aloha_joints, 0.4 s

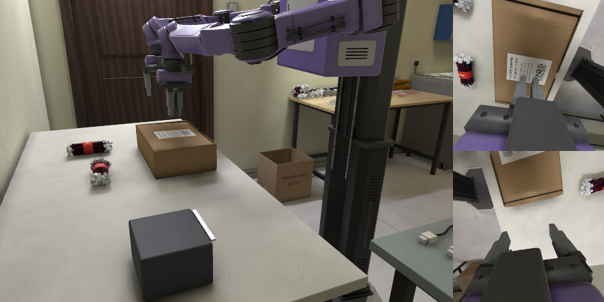R joints 83 61 90 97 -54 -93 -35, 514 -261 173, -3 24 -97, 99 12 0, 84. L joints 77 9 93 80 -70 -108 25, 495 -45 147, 3 1 -100, -99 -15 -3, 13. Torso joints 795. Base. Camera 591 975 379, -23 -91 -33, -97 24 0
[1.343, 0.152, 1.632, 1.400, -1.221, -1.888, 0.429, 0.14, 1.449, 1.062, 1.569, 1.695, -0.937, -1.622, -0.608, 0.89, 0.795, 0.000, 0.000, 0.000]

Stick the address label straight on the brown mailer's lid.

[1.283, 0.141, 1.608, 1.353, -1.306, -1.815, 0.370, 0.14, 1.448, 1.062, 1.569, 1.694, -0.938, -1.621, -0.609, 0.89, 0.796, 0.000, 0.000, 0.000]
